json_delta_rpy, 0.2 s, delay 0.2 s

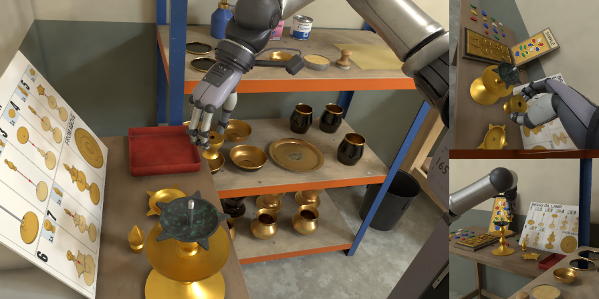R 500 -77 251, 0 0 -100, 69 73 0, 29, tips 12 19 104, 20 61 105, 6 60 105, -8 36 47. Base. Camera 549 392 578, -12 -79 -60, -99 7 10

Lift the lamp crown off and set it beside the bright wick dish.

{"arm": {"position": {"x": 0.0, "y": -0.6, "z": -44.6}, "rotation": {"roll": -0.4, "pitch": -0.1, "yaw": -1.7}, "grip": 0.18}}
